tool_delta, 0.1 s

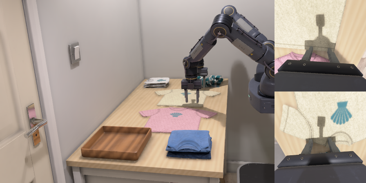R 359 599 2033, 0 100 0, -95 0 31, 52. L 268 598 1753, 0 100 0, 95 0 -31, 51. Base. Camera 634, -2 28 96, 100 8 0

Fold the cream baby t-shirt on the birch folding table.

R500500503 L500500503501500500500 B500500500
